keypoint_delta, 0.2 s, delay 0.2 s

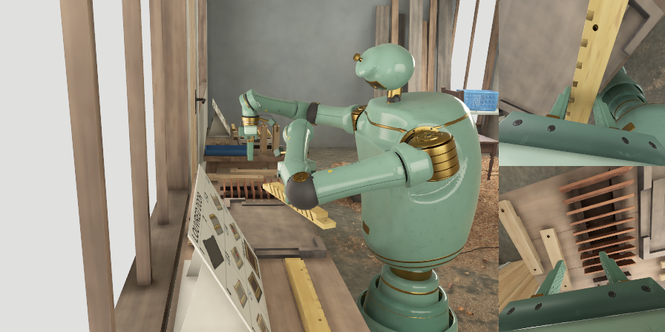R 11 415 1655, 1 100 1, 4 1 -100, 64. L 152 462 1287, 0 100 1, 91 -1 41, 40. Base. Camera 553, 1 27 96, 100 -2 0

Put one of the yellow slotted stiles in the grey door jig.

R500500500 L516525493494500479504500520
